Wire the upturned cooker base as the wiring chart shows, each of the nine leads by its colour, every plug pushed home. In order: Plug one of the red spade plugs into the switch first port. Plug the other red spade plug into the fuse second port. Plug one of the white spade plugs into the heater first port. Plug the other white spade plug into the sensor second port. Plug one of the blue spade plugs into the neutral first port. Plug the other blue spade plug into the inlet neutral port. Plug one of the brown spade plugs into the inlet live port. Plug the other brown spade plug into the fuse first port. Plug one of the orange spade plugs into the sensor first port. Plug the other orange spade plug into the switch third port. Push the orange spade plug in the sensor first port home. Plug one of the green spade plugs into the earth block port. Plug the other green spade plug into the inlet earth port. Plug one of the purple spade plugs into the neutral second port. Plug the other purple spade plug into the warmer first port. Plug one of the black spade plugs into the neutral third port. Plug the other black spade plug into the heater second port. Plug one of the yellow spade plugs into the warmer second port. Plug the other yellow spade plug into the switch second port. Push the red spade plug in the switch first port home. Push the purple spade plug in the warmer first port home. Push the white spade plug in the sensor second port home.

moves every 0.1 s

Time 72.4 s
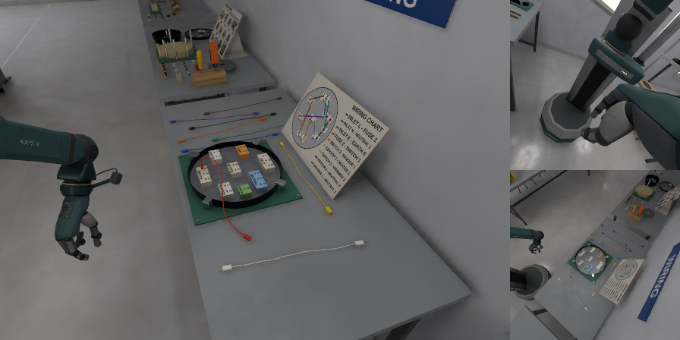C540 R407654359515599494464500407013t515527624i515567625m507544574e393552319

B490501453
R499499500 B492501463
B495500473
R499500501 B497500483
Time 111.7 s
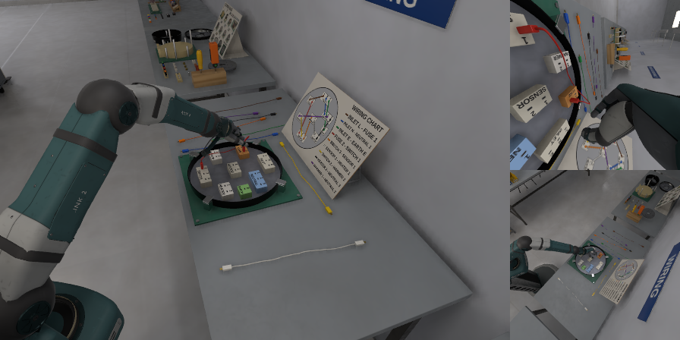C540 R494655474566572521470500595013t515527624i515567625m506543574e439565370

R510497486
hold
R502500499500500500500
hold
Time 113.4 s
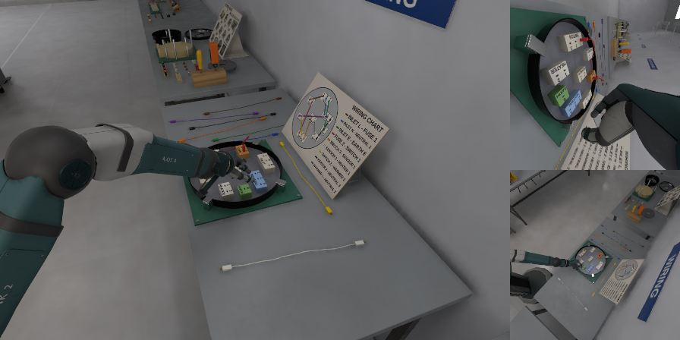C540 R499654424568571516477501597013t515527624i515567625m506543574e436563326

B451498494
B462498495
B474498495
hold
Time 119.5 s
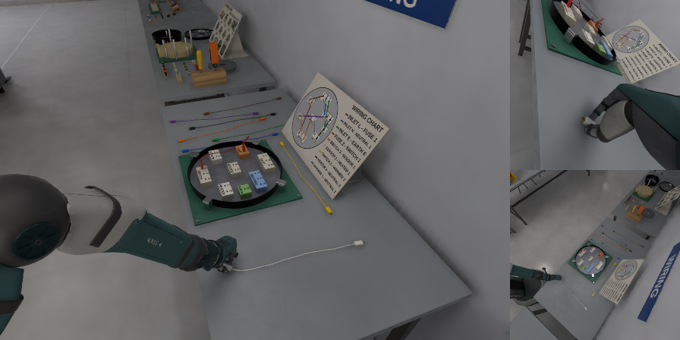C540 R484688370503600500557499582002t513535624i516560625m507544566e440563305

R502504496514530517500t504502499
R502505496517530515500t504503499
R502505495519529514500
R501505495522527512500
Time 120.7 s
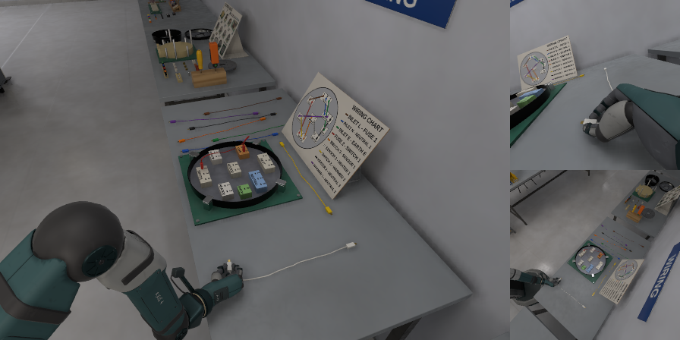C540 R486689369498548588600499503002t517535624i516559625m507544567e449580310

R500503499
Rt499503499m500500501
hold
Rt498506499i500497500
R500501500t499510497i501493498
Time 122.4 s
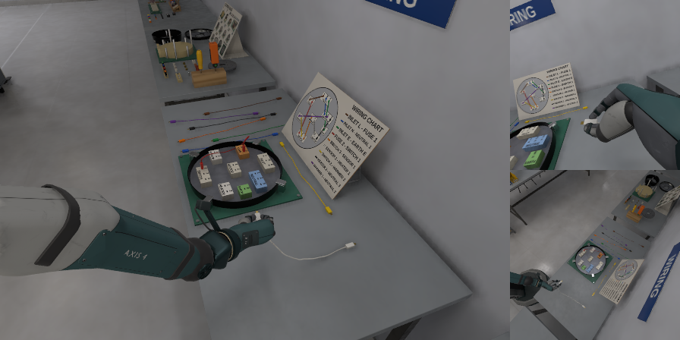C540 R507640375503554584600500497001t515536624i516560626m507545564e437549290

R531442505496502500500
R531442504496502500500
R531443503496502500500
R533444501496502500500
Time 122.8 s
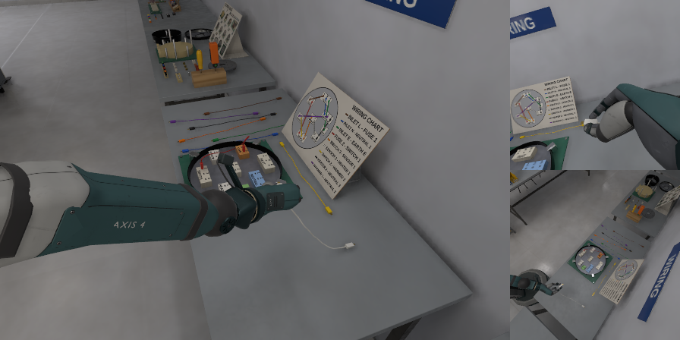C540 R519617377505559581600500494001t515536624i516560626m507545564e433543282

R535445499496502500500i501493498
R536446498496503500500t501505499i501494498
R536446496496503500500t501507498i501492497m500500499
R535446495497503500500t501506499i501493498
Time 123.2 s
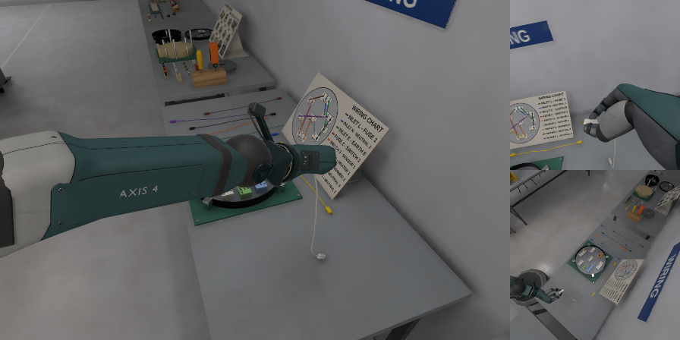C540 R534594376507563577600500491001t515536624i516559625m507545564e435543280

R534446492497503500500t501508498i501493498
R529446485497504500500t501510497i501492497
R524447477498504501500t501511496i501490496
R518446470499505500500t501512496i501488496
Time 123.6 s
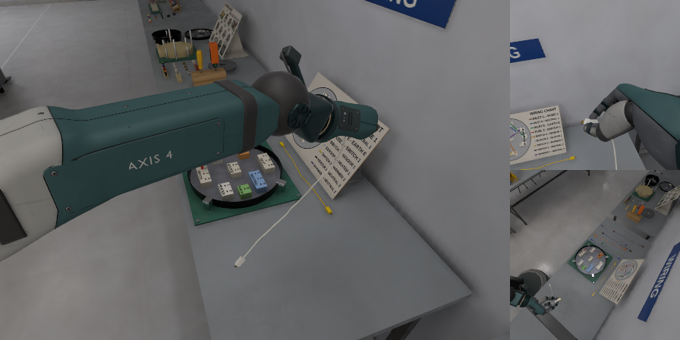C540 R545572369511566574599501485001t516537624i516559625m507545564e439545280

R514448468499505500500t500507498i501493498m500500499
R510458472499504500500t500506498i501494498
R508470479499503500500t500505499i501495499
R505484489m499500501
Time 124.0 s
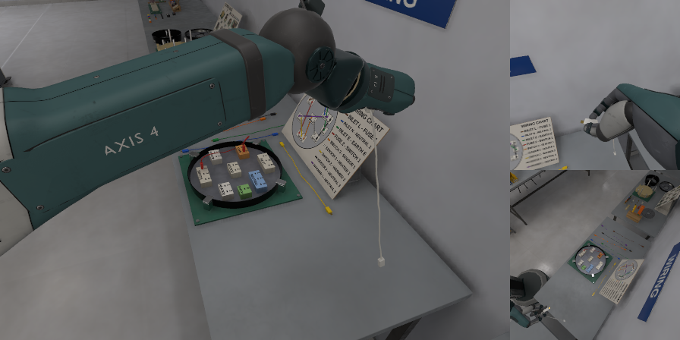C540 R549557358514567573598500480001t515536624i516560625m507545563e440544277

hold
Ri501494498
hold
hold
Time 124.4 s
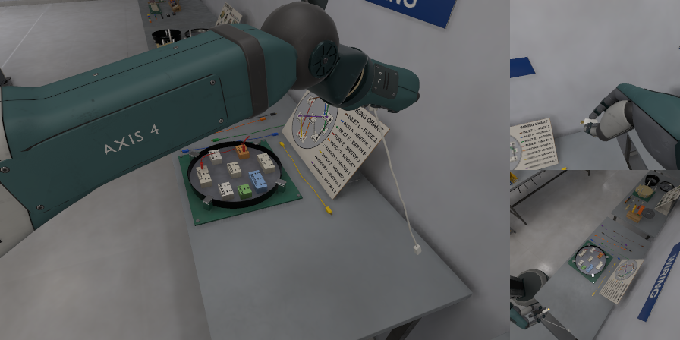C540 R549556358515567573598500480001t515536624i516560625m506545564e440544276

hold
hold
hold
hold
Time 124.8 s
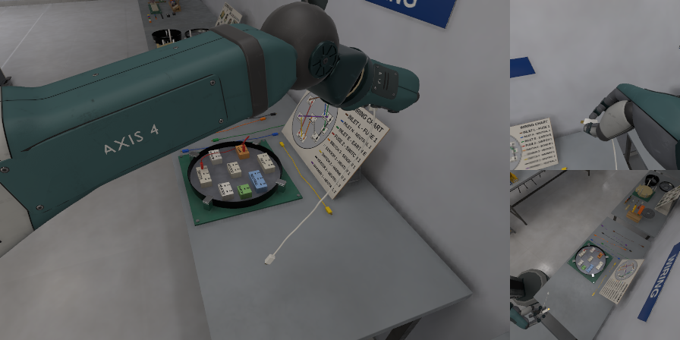C540 R549556358515567573598500480001t515536624i516560625m506545564e440544276

hold
hold
hold
hold
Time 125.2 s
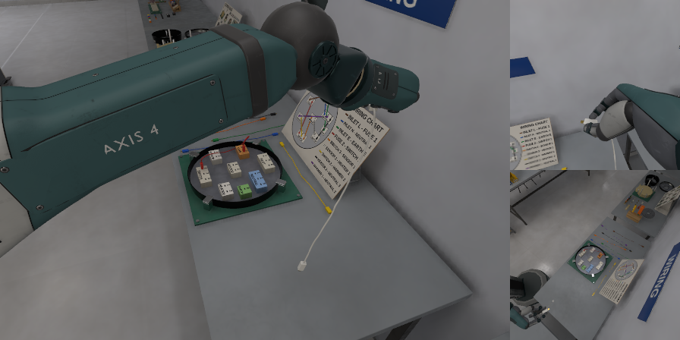C540 R549556358515567573598500480001t515536624i516560625m506545564e440544276

hold
hold
R487501499500499500500
R472502497500498500500
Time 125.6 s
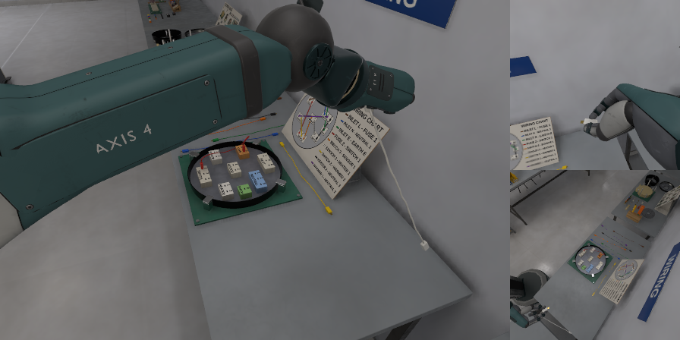C540 R546557358514567573598500481001t515536624i516560625m506545564e439543276

R454502494500496500500t501507498
R442504491500496500500t501508497i500493498
R438507490500495500500t501510496i501491497
R440512489499495500500t501511496i501490497m500500499
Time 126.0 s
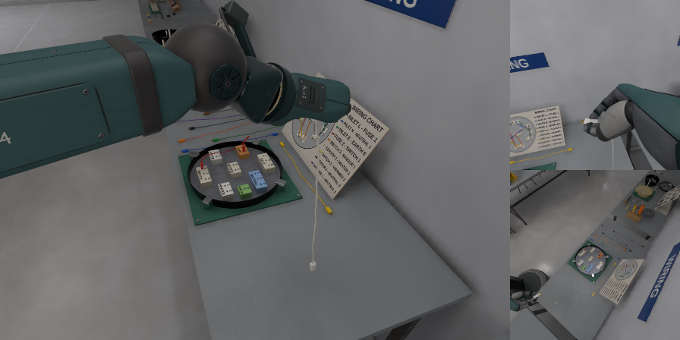C540 R523559354510566574599499487001t515537624i516560625m506545564e421533265

R446524491499495501500t501512496i502488496
R454537494499495501500t501513496i502487496
R464545497499496501500
R475548500499497501500
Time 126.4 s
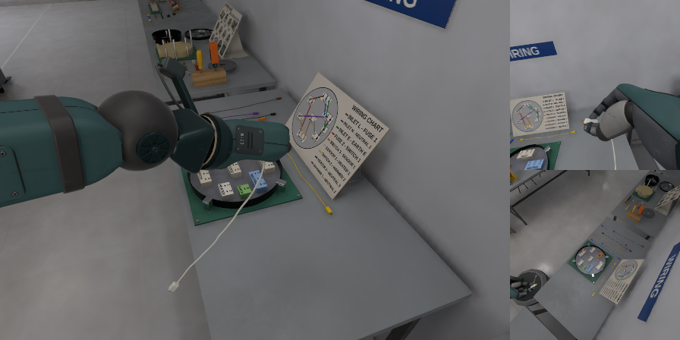C540 R506574351506567574600500492000t515537624i516560625m506545563e407530256

R485548504500498501500
R492548507500498500500
R494546510499498500500t501510496i502489496
R493542514499497501500t501506498i501493498
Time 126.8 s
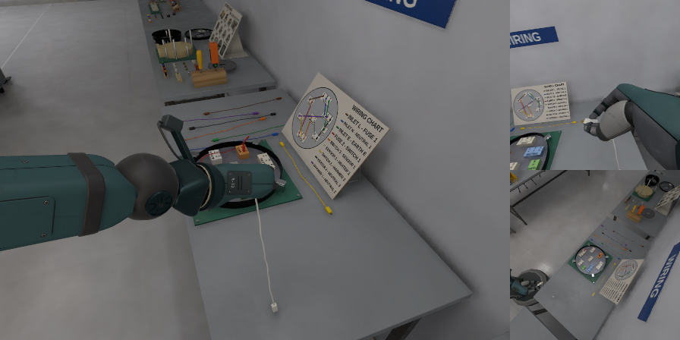C540 R502593354503567574600500496000t515537624i516560625m506545563e409530258

R489537520500496501500t501504498i501494498
R486534525500495500500m500500501
R484532528500494500500
R483532529500494500500i500495499
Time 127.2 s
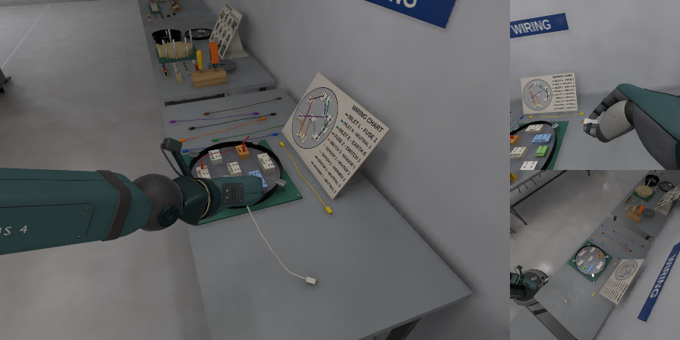C540 R496607364497567574600500503001t516536624i516560625m506545564e415532265

R482532530500493500500i501495499
R481531531500493500500t500507498
R481529534500493500500i501494498
R479528537501493500500t500506499
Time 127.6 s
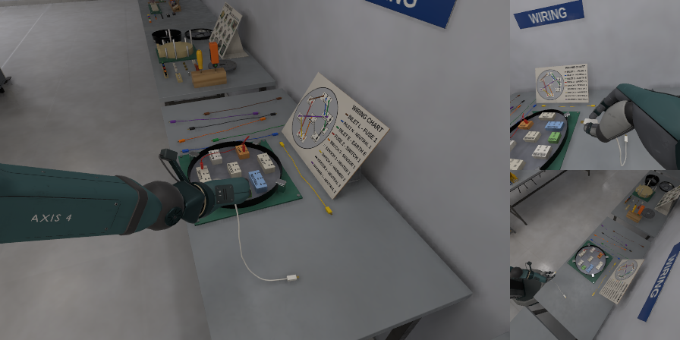C540 R489620378490568573599500513001t516536623i516560625m506545564e420536275

R478527539501493500500t500507498i501493498
R476527539500492500500t500508498i501491498
R476527540500492500500t500510497i501490497m500500499
R476529540500493500500t501511496i502488496
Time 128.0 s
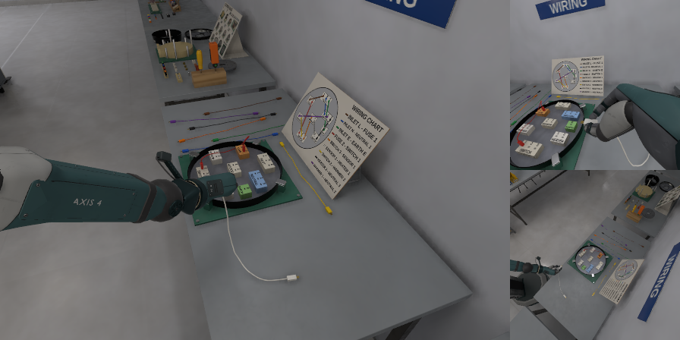C540 R479632394483568572597500523001t515537624i516560626m506545563e424542287

R476531541501493500500t501512496i502487496
R476531542501493500500t501513495i502487495
R475531542500493500500
R474531542500493500500
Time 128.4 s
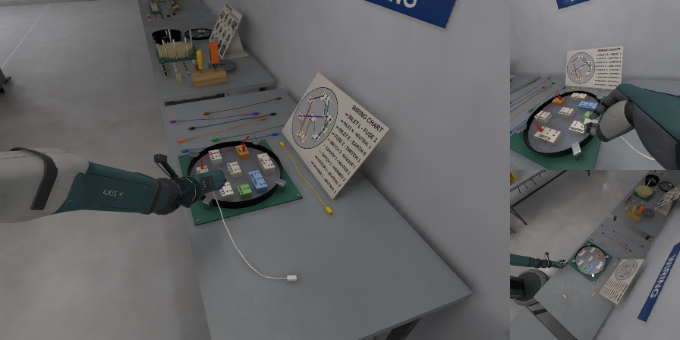C540 R469645411475568569594500533000t515537623i516559625m506545563e426552302

R473530544501493500500
R472529547501493500500
R471528549500493501500
R471528549500493500500
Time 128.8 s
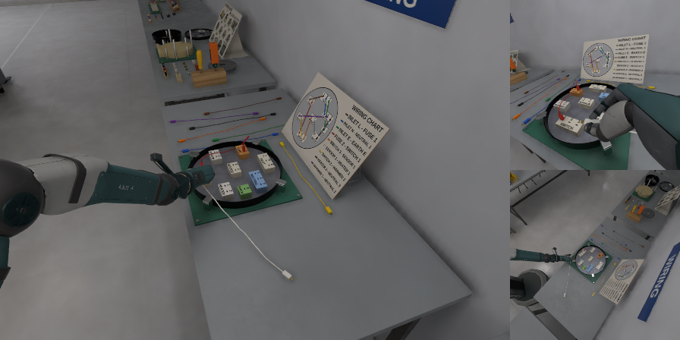C540 R457657430468568567591501542000t515537623i516559625m506545563e425566315

R473529544501494500500
R477531535501495500500
R486534520
R494535508
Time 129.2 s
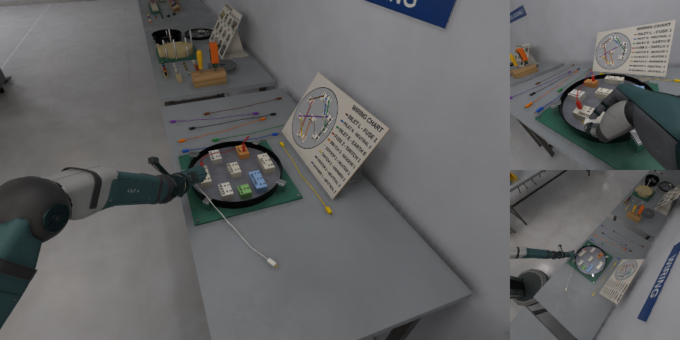C540 R449670442465567565588501548000t515537623i516559625m506545563e423582325

R500529502
R501519500t501508497i501491497
R501509499t501505499i501495499
R501503499m500500501
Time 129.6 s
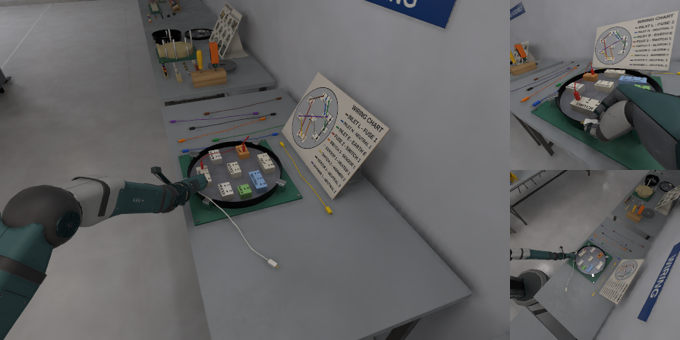C540 R449677442465567565588500548001t515536624i516560625m506545563e423588328

R500501500500500500500
R500500500
hold
hold
R500501500501500499500t500504498i500495498m500500501
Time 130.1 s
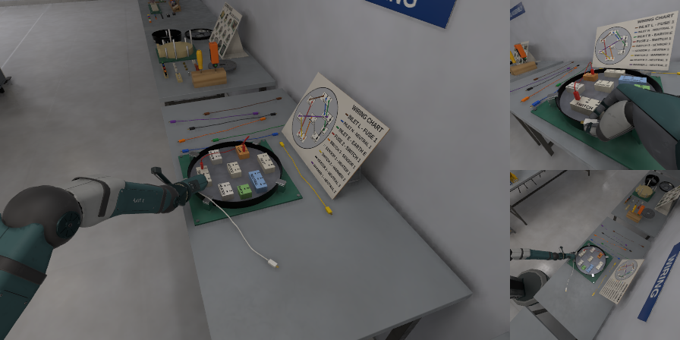C540 R449677442465567565588500548001t515536624i516560626m506545564e423588328

R500502500501499498500t500503499i500496499m500500502
R500504500t500502499m500499503
R501504500
R500505500m500500502
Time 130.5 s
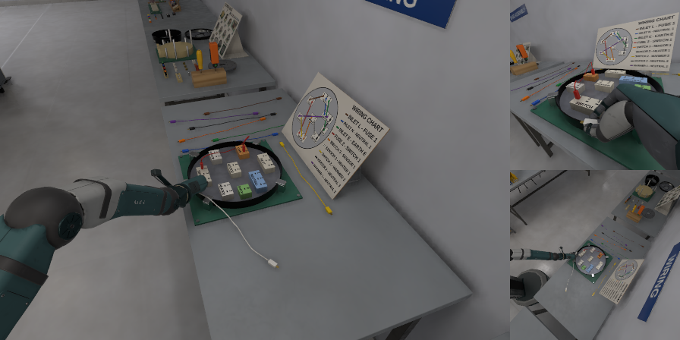C540 R449679443465567565588498548002t516535624i516560626m506544566e423589328

R500505500m500500502
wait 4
Ri500497499
hold
hold
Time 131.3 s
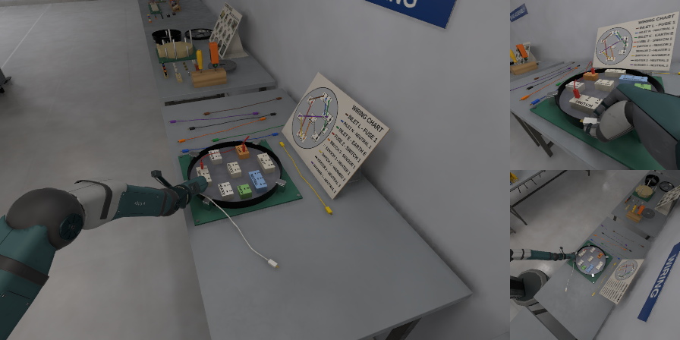C540 R449679443465567565588498548002t516535624i516560625m506544568e424590328

R500491500t500508498i501493498m500500501
R500481500500500499500t500514495i502487495m500500499
R501470500499497495500t501516494i503484494m500501498
R503469499496493488500t501509497i502490497m500500497
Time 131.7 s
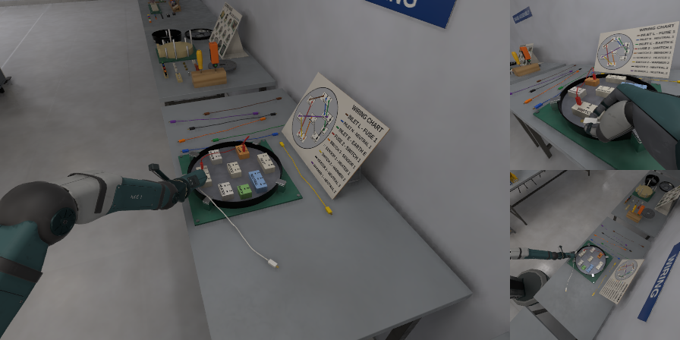C540 R449671442467569564586495551000t515537623i516559625m506544567e423585327

R506474500493486477500i501492498m500500497
R508483500490480468500t501507498m500500497
R511487499488477463500t500507498
R513489499487476461500m500501498
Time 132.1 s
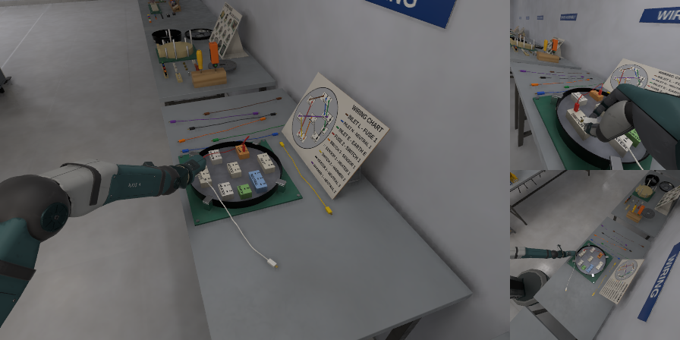C540 R454665441488588545560470574001t515536624i516560626m506544564e423580324

R515490498487475461500
R516491499487476461500t501509498
R517492499487476461500t501511497i502489496
R519492500487476461500t501513496i502487495
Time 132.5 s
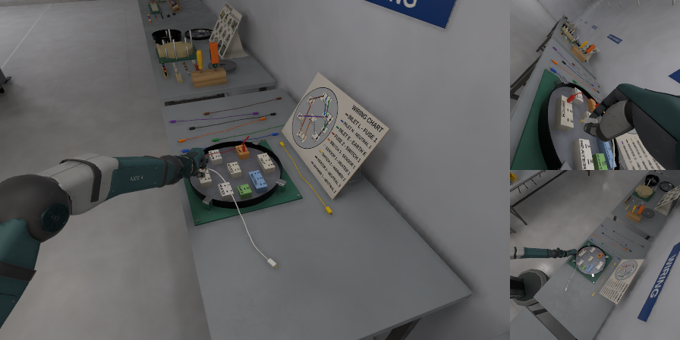C540 R462661440526592530511466593001t515536624i516559625m506545563e424579324

R520494500487476462500t501514495i502485495
R520496501488477463500t502516494i503484494
R516506501490482471500t502518493i503482493
R510517500493488480500
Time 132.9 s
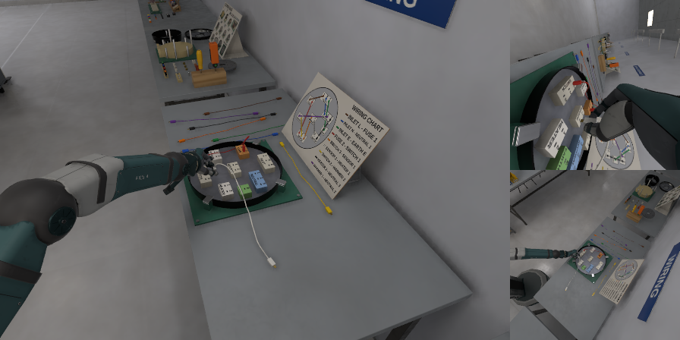C540 R471661440557577529471486595000t515537624i516559625m506545563e426582324

R506527500497494490500
R504530501t501512496i502488496
R507523503t500507498i501492498
R511513504500501500500
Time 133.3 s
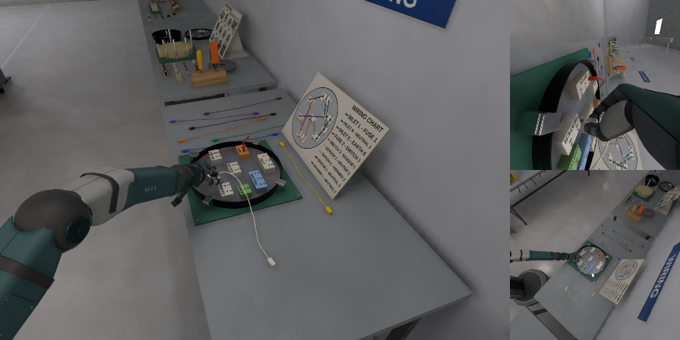C540 R474671441561574529468489594001t515537624i516560626m506545563e427589327

R512505503500501500500i501492497
R510502503500501500500
R506500502
hold
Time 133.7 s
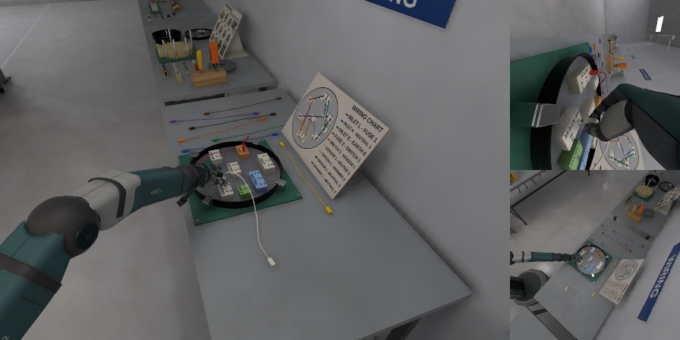C540 R477672442561574528469489594001t515536624i516560625m507545563e429594327

hold
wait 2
R500501501498499500500
R500503501496499500500
R500505501
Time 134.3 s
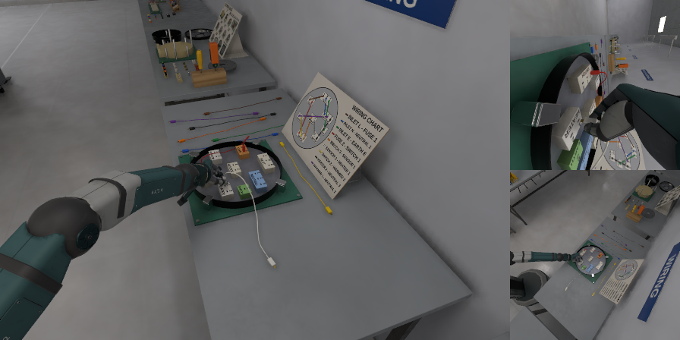C540 R477673442561575527468492594001t515536624i516560625m507545563e429595328

R500506500
R500505500499500500500
hold
Rt502509497i502491497
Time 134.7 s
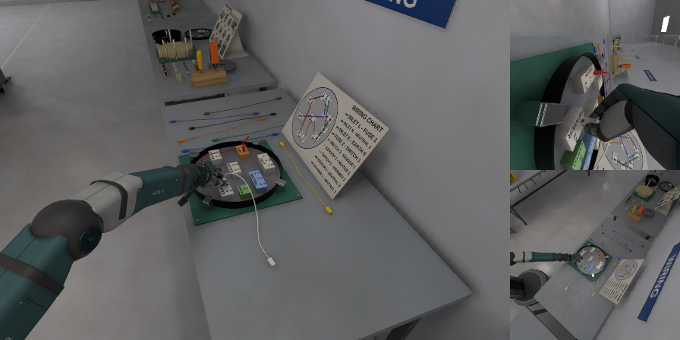C540 R477674443561575526468493594001t514536624i516560625m507545563e429596328

Rt502510496i502489496
Rt502512496i502487496
Rt502514495i502485495
Rt503516494i503484494
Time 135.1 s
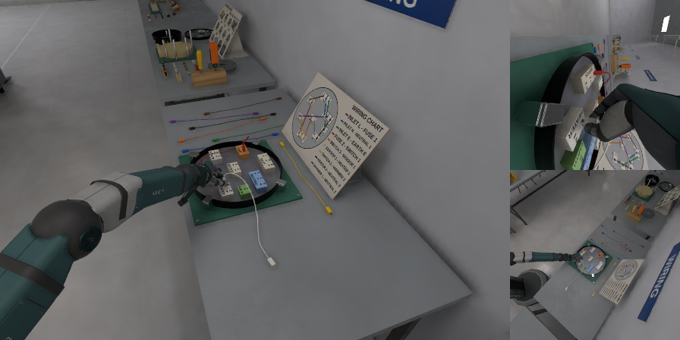C540 R477674443561575526468493594000t514537623i516560625m507545563e429596328

Rt503517493i503482493
Rt503520492i504479491
R500502499502501501500t504524489i505475488
R500502499503502502500t504525489i505474488
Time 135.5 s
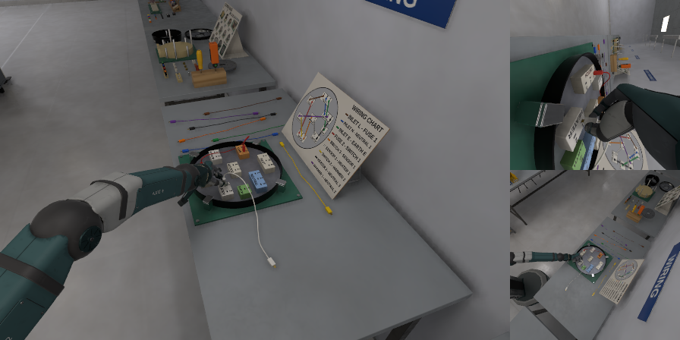C540 R477674443561575527468492595000t515538623i517559625m506545563e429596328

R501504498504503503500
R501505499505504504500
R501507498506504504500
R500508498505503503500
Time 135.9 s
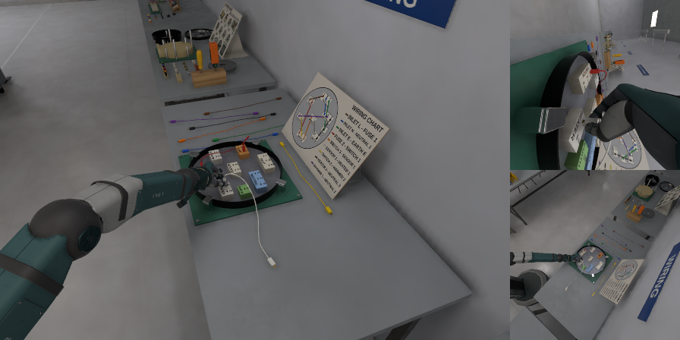C540 R477675442558576529474484595000t513538623i516559625m507545563e429595328

R500509499504503503500
R500510499503502503500
hold
Rt508525489
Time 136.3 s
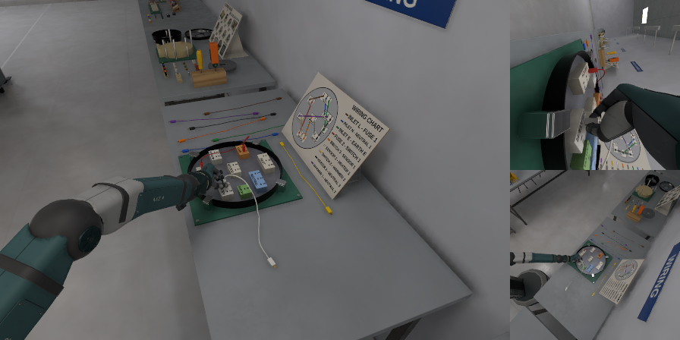C540 R477676442557576532477478595000t512538623i516559625m507545563e430596328

hold
hold
hold
R500503500t504513495i502486495
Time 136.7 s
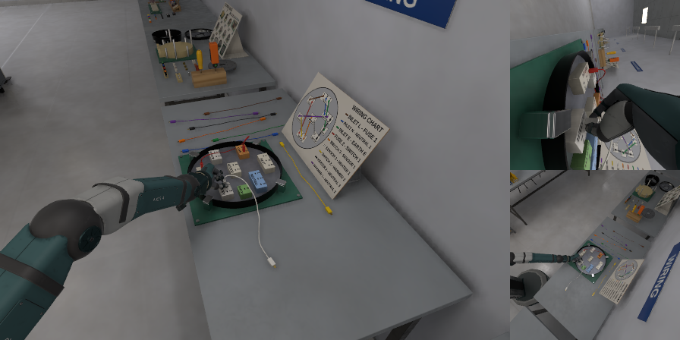C540 R477676442557576531477478595000t513538623i516559625m507545563e430596328

R500501500t499500500i500499500
R500500500t500498500i500502500
R499499500t500496500i500504500
R497495499t501492500i500506499m500500502
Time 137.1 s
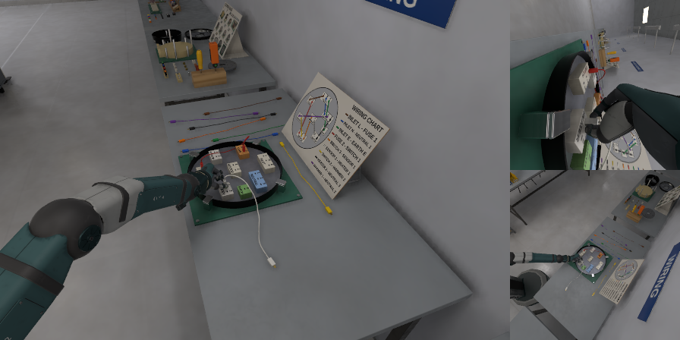C540 R477676442557576531477479595004t513535623i516563625m507545563e429595328

R493488498t502491501i500507500m500497504
R487475495501499501500i500503500m500500505
R484465492499498500500m500498508
R490464487493495495500t501499500m500500506
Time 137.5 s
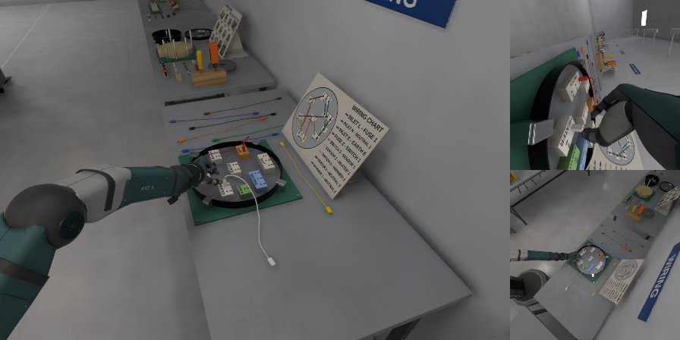C540 R472665439556576532475479594013t514527624i516567625m507543570e427585325

R500471483485492490500t501500500m500500505
R511482477477487486500m500500502
R518490473472483483500m500500502
R520494470470479483500m500500502
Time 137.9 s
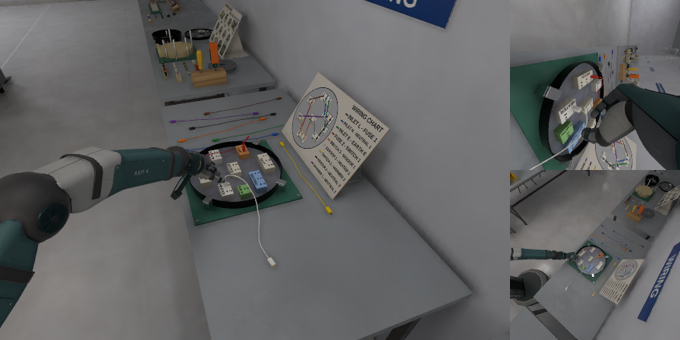C540 R476658429567571520456517588013t515527624i516567625m507543573e427576321

R520495469470477485500
R518496468470475487500
R518497467470473489500
R516497467471472492500
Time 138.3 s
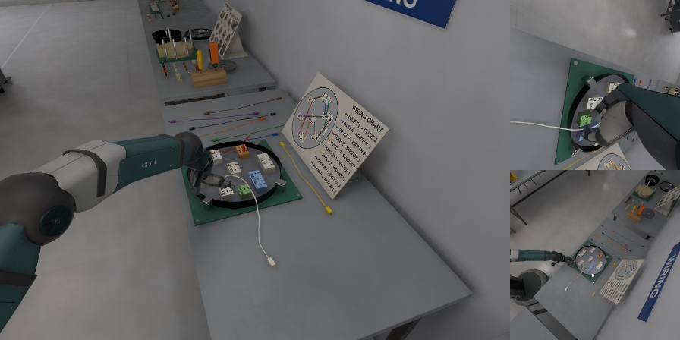C540 R483656416573566518436557552013t515527624i516567625m507543574e430575319

R514497467473471495500
R512497467474469497500
R510497467475468500500
R508497468476467503500
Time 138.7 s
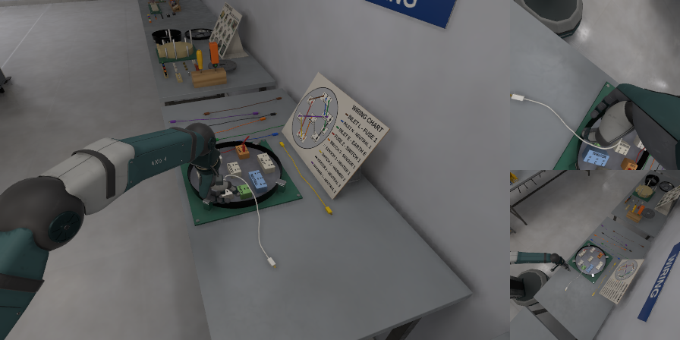C540 R487655403566571525427569497013t515527624i516567625m507543574e433576318

R506497468477467506500
R503497468478466509500
R502496468481467511500
R500497474485473511500
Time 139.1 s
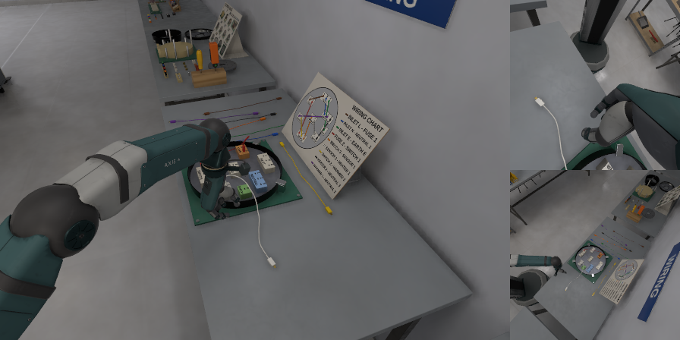C540 R487654391543585529434552446013t515527624i516567625m507543574e437579318

R499498482489481509500
R498500491494490506500
R499501496
hold
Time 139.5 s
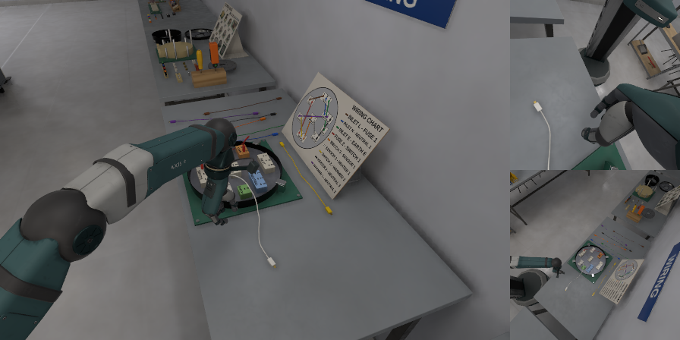C540 R486654387534590528438543434013t515527624i516567625m507543574e439581318

R500500500500500500500
hold
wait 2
B504500500
B516500500
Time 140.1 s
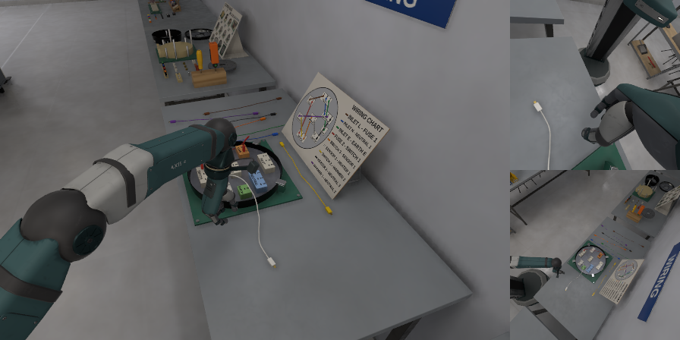C540 R486654387534590528438543434013t515527624i516567625m507543574e439581318

B533500500
B546500500
B552500501
B549500501
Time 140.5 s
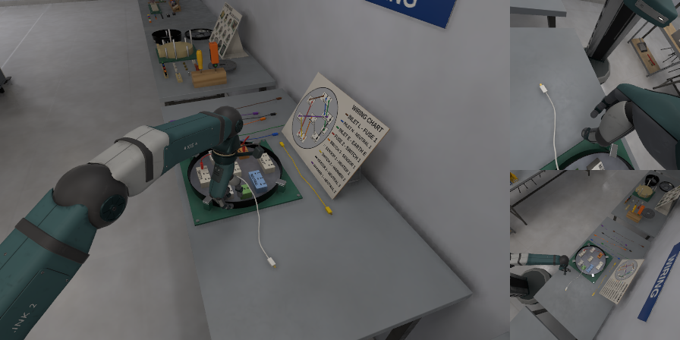C540 R490654404534590528438543434013t515527624i516567625m507543574e443581334

B540500500
B524500500
B512500495
B512500481
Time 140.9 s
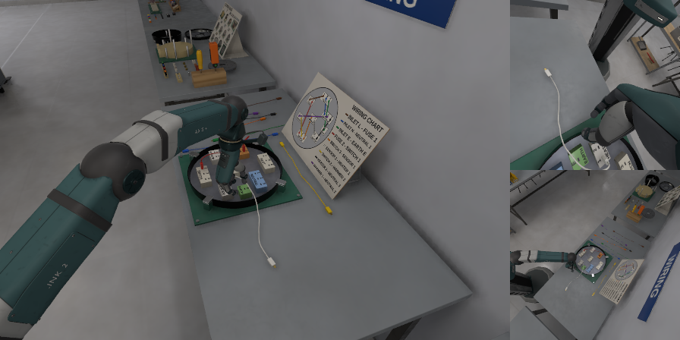C540 R492654415534590527438543434013t515527624i516567625m507543574e445582346

R501499499 B522499463
B530499453
B529499457
B519499471
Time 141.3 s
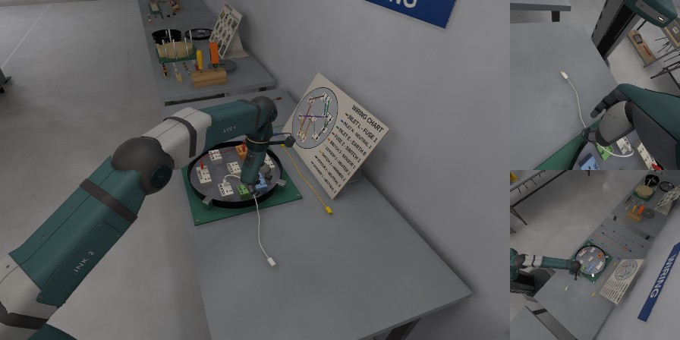C540 R512654414537590523431543442013t515527624i516567625m507543574e457582350

hold
R498498499
R498499500
hold
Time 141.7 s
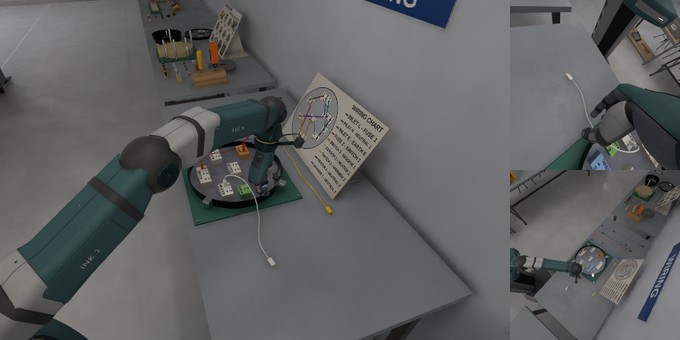C540 R515653413537590523430543443013t515527624i516567625m507543574e459581351

hold
hold
hold
hold
